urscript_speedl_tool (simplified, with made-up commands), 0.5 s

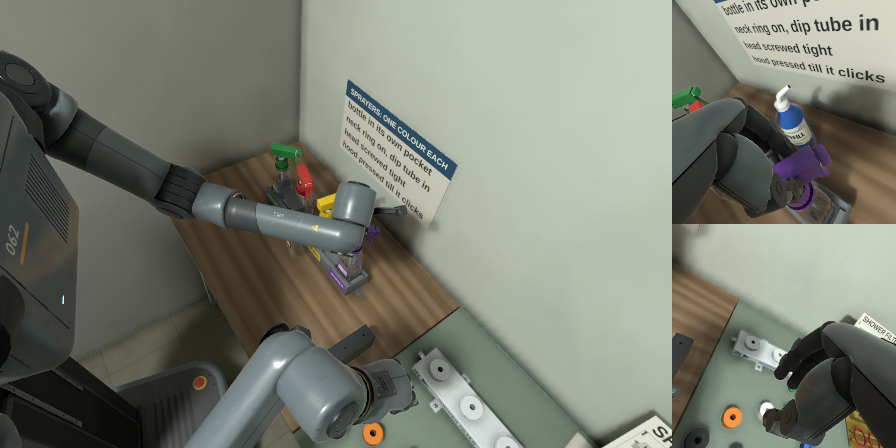R 115 618 168, -1 100 0, 93 0 37, 33, tips 17 22 123, 26 72 124, 6 71 124, -15 71 121. L 123 683 560, 20 98 -4, 10 -6 -99, 18, tips 17 -28 123, 25 -63 125, 6 -62 124, -14 -62 121. Base. Camera 907, 7 77 64, 100 -9 0

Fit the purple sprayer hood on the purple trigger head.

right: speedl(in_tool([0.000, 0.000, 0.000, 0.00, 0.00, 0.00]), a=5)
right: rq_move(168)
right: set_thumb([0.000, 0.000, 0.000])
right: set_index([0.000, 0.000, 0.000])
right: set_middle([0.000, 0.000, 0.000])
right: set_ring([0.000, 0.000, 0.000])
left: speedl(in_tool([-0.007, -0.003, 0.034, 0.00, 0.00, 0.00]), a=5)
left: rq_move(246)
left: set_thumb([0.003, 0.000, 0.000])
left: set_index([0.000, 0.000, 0.000])
left: set_middle([0.000, 0.002, -0.003])
left: set_ring([0.000, 0.000, 0.000])
set_base([0.000, 0.000, 0.000])
